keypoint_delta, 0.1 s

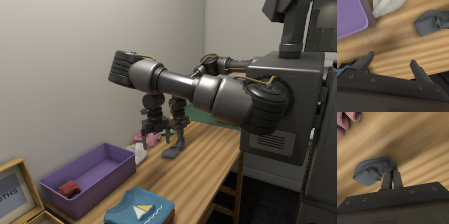R 45 596 1100, 6 100 4, 79 -7 61, 6. L -73 499 870, 0 100 0, 90 0 44, 100. Base. Camera 662, -2 37 93, 100 4 0

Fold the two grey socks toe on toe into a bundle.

R491491492507500507507497507 L500500500 B500500500
